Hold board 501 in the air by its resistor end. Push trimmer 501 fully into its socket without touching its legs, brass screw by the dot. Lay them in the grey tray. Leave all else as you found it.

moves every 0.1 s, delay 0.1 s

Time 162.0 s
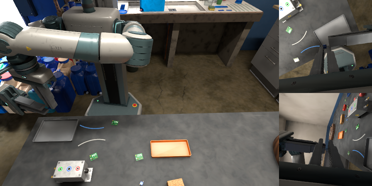C546 R407610339595500467500600500016e282604421 L412611345500600500406500533009e493560363

R508499498
R509499499
R509499500
R507499500
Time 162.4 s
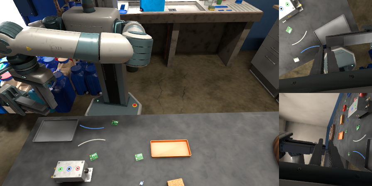C546 R409610339594500467500600500016e284605419 L412611345500600500406500533009e493560363

R506499501
hold
hold
hold
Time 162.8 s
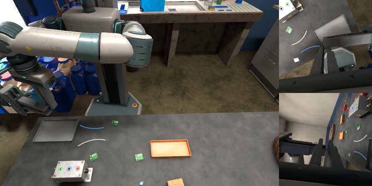C546 R410610339594500467500600500016e284605418 L412611345500600500406500533009e493560363

R501499501500500500484
hold
hold
hold
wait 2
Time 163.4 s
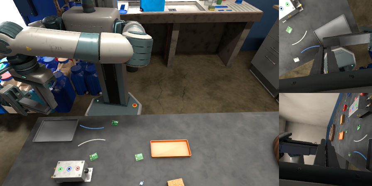C546 R410610339594500467500600500004e284605418 L412611345500600500406500533009e493560363

hold
hold
L501499501500500500531
hold
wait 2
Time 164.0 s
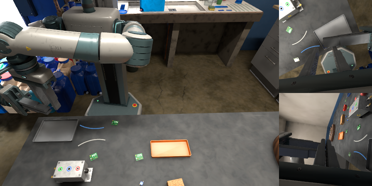C546 R410610339594500467500600500004e284605418 L412611345500600500406500533040e493560363

L502499503
L503499507
L505499511
L506499515
L506499516
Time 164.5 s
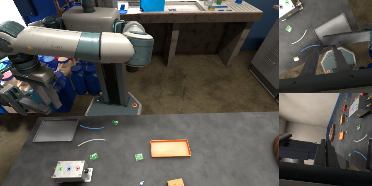C546 R410610339594500467500600500004e284605418 L412611346500600500406500533040e494559363

L505499513
L504499509
hold
L502499503
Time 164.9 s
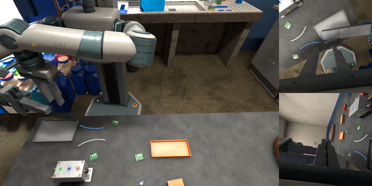C546 R411610339594500467500600500004e284605418 L414611350500600500406500533040e496559363

hold
L501499502
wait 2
R498498502 L512499499500493500500
R494496504499500501500 L525500497500484500500
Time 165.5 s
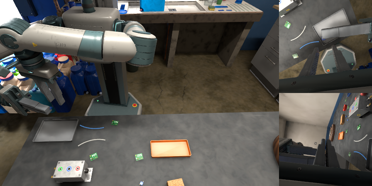C546 R410610339594500467500600500004e284605418 L414611350500600500405500532040e497559363

R489494506495500502500 L543502495500471501500e540499507
R485492508489500504500 L556506495500460501500
R482491510479500508500e489500515 L564512498500453501500
R481491511469499511500e489503516 L566519501500450500500
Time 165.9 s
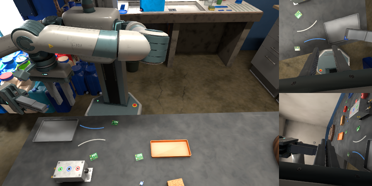C546 R406608340594500466496599491004e281604422 L429612349499600499400499496040e511559366

R480491511462499513500e489505517 L566527505501449500500
R479492510459499514500e490509517 L564532507501448500500
R479492510457500515500 L564536509501448500500
R479491510457500515500 L562538510501448500500
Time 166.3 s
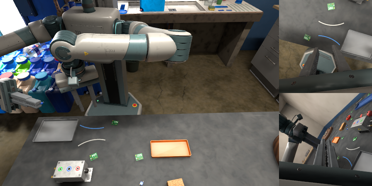C546 R400606343594500467483586451004e277605428 L449621350499600500417499444040e531563372

R479491510457500515500 L558540511501448500500
R479491510457500515500 L551543510501449500500
R479491510457500515500 L541545508500453500500
R480491510457500515500 L530546506500459500500
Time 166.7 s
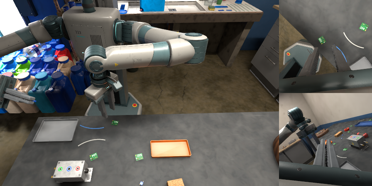C546 R393603346594500466471551419004e275609434 L465635352499600500458500409040e546570379

R481492510461500513500 L518544504500471499500e514519506
R483493508465500512500 L509540502
R487494507473499509500 L503532501
R490495505480500507500 L501523501500498500500
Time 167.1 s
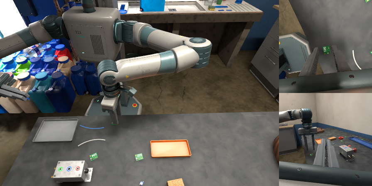C546 R387601349594500466467512406004e273613438 L470648353500600500482500402040e550576381

R494496504488500504500 L500515502
R497498503493500502500 L500509501
hold
R499499501
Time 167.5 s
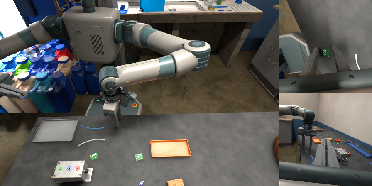C546 R386600349594500467467501406004e273614440 L470652353500600500482500402040e550578381

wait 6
L500499501
hold
hold
L499500501
R500499501499500501500 L497501501
L496503501
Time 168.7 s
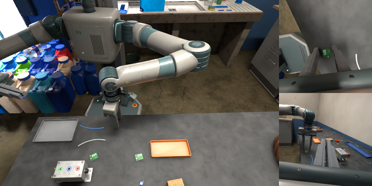C546 R386600349594499467467500406004e273615440 L469652353500600500482500402040e550578380

L496504501
R500499501500500500500 L497504501
L498503501
L499503500
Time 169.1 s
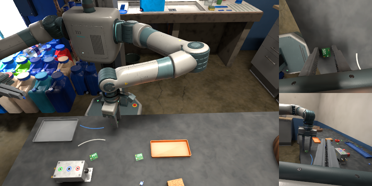C546 R386600349594500467467499406004e273614440 L468653353500600500482500402040e549578380

L500503500
L500503500
L500503501
L500499501
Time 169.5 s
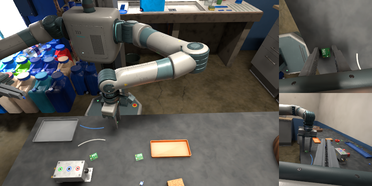C546 R386600349594500467467500406004e273614440 L468654353500600500482500402040e549579379

hold
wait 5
L501499501500499500500
L501499501500499500460
hold
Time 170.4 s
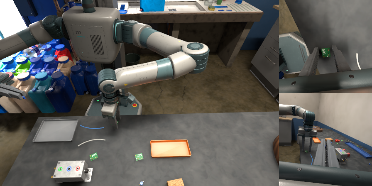C546 R386600349594500467467500406004e273614440 L468654353500600500483500402025e549579379

L501499500499499500500
hold
hold
L500499501500500500500
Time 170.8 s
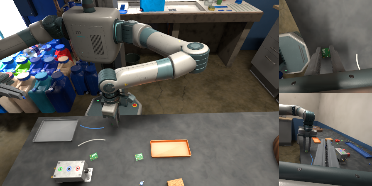C546 R386600349594500467467500406004e273614440 L468654353500600500483500401024e549579379

hold
L500496501
L500490501
L501478501
L500466501
L496453501500501500500
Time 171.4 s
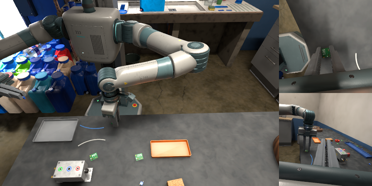C546 R386600349594500467467500406004e273614440 L468652353500600500483500401024e549578380

L490444499500503500500
L478443497500504500500
L465448494500505500500e464469484
L450457492500506499500
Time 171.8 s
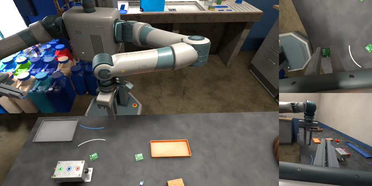C546 R386600349594500467467500406004e273615440 L464635352499600500481500402024e544569378

L439464489500506499500
L432469488500506500500
R501499501 L429471487500505500500
R506499499 L429472488500505501500
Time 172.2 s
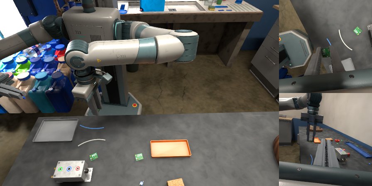C546 R385600349594500467467500406004e273614440 L446623348500600500474500403024e525561370

R513499497 L430472488499505501500e429481484
R522500493 L435475489499505501500
R530501490 L443478490499504501500
R532501489 L456483492499503501500
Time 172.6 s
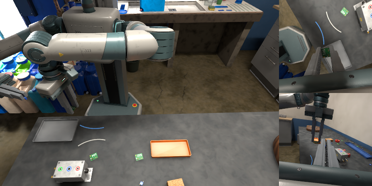C546 R389601348594500467467500406004e275615435 L425615345501600501469501405024e504555366

R531501490 L469487494
R525501492500501500500 L481491497
R519500495 L489494499
R512500497 L495497500500501500500
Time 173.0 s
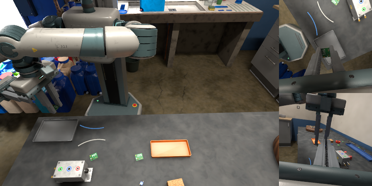C546 R397601345594499467467500406004e278615430 L415612342500600500468500405024e497554365

R508500499 L498498500
hold
hold
hold
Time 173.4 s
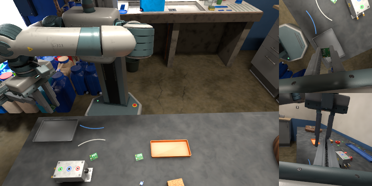C546 R400602344594499466466500406004e279615428 L413611342500600500467500406024e495554365

hold
hold
hold
L502499501
hold
R502498501
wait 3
R506500499
R512500498
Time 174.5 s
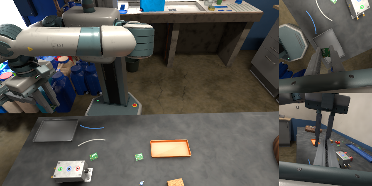C546 R400601344594499466466500406004e280614428 L414611342500600500467500406024e495554365

R519501497
R522501496500499500500
R522501496
R518501497
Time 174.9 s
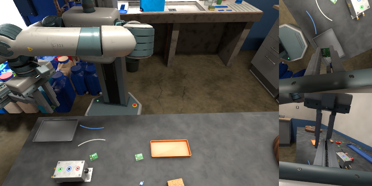C546 R405602342594499467467500406004e283615423 L414611342500600500467500406024e495554365

R513500498
R509500499
hold
hold
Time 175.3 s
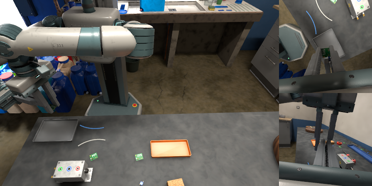C546 R409602341594499467467500405004e284614421 L414611342500600500467500406024e495554365

R502499501
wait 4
R501500501
hold
R501501501
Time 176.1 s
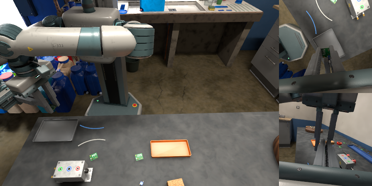C546 R410602341594499467467500406004e284614421 L414611342500600500467500406024e495554365

R501501501
R501502501
R501502501
hold
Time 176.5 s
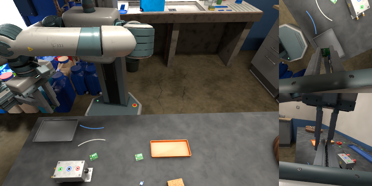C546 R410603341594499467467500406004e284615421 L414611342500600500467500406024e495554365

hold
R501501501
hold
hold
R502500501
hold
R502499501
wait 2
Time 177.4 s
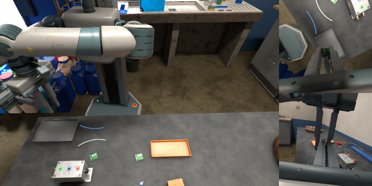C546 R410603341594499467467500406004e285615421 L414611342500600500467500406024e495554365

R501500501
R501501501
R501502501
L501499501
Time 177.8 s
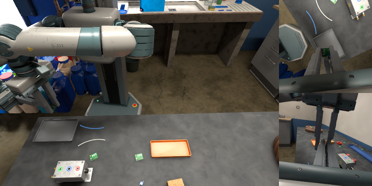C546 R410603341594499467467500406004e285615421 L414611342500600500467500406024e495554365

hold
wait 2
R501501501
R501502501
R501504501
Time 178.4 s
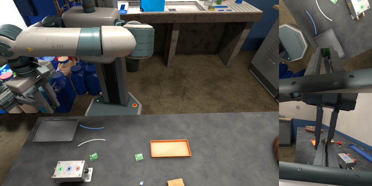C546 R410604341594499467467500406004e285616421 L414611342500600500467500406024e495554365

R501505501
R501506501
R501507501
hold
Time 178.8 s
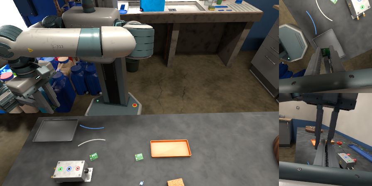C546 R410605341594498467467500406004e285617421 L414612342501600500467500406024e495554365

hold
hold
R501503501
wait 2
R501501501
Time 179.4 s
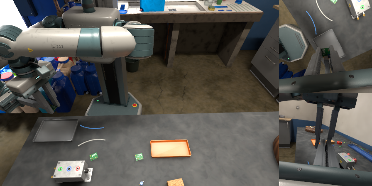C546 R410606341594498467467500406004e285618421 L414612342501600500467500406024e495554365

R501498501
R501496501
R502495501
hold
hold
